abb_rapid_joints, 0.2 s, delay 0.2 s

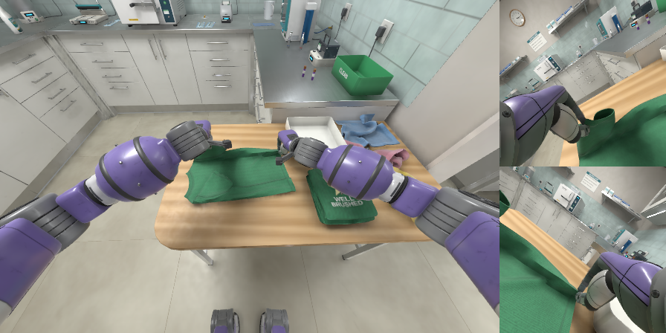R joints 72 39 -69 93 10 -46 62, 621 -123 840, 32 5 -94, 93 17 33, 0, tips 16 39 123, 17 54 124, 6 45 63, -10 43 56. L joints 68 37 -56 110 8 -80 67, 578 141 912, 27 4 -96, -95 -16 -27, 0, tips 16 -40 123, 17 -55 124, 6 -45 63, -10 -43 55. Torso joints 442. Base. Head 0 52. Camera 157 0 1319, 62 0 -78, 0 -100 0
T_ROB_R: MoveAbsJ [71.9,38.5,-68.8,92.6,9.8,-46.1,61.6], vmax, fine, tool0;
T_ROB_R: g_MoveTo 0.0;
T_ROB_R: Set_thumb [15.6,38.6,122.7];
T_ROB_R: Set_index [17.0,53.7,123.9];
T_ROB_R: Set_middle [6.4,45.0,62.9];
T_ROB_R: Set_ring [-10.1,42.9,55.5];
T_ROB_L: MoveAbsJ [68.0,37.0,-56.4,110.1,7.9,-80.2,66.8], vmax, fine, tool0;
T_ROB_L: g_MoveTo 0.0;
T_ROB_L: Set_thumb [15.8,-39.9,122.9];
T_ROB_L: Set_index [17.0,-55.4,124.0];
T_ROB_L: Set_middle [6.4,-45.0,62.8];
T_ROB_L: Set_ring [-10.0,-42.9,55.4];
Set_torso [442.0];
Set_base [0.0,0.0,0.0];
Set_head [-0.1,51.7];

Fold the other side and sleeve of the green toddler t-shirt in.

T_ROB_R: MoveAbsJ [66.0,40.4,-66.7,96.3,-4.1,-43.4,70.0], vmax, fine, tool0;
T_ROB_R: Set_thumb [15.7,45.1,120.6];
T_ROB_R: Set_index [17.9,47.7,121.7];
T_ROB_R: Set_middle [6.4,45.0,62.8];
T_ROB_R: Set_ring [-10.1,42.1,56.2];
T_ROB_L: MoveAbsJ [61.5,40.9,-60.1,119.1,-4.8,-79.0,73.4], vmax, fine, tool0;
T_ROB_L: Set_thumb [16.5,-46.3,120.8];
T_ROB_L: Set_index [17.6,-49.6,121.7];
T_ROB_L: Set_middle [6.4,-44.7,63.3];
T_ROB_L: Set_ring [-10.0,-43.0,55.3];
Set_base [0.0,0.1,0.0];
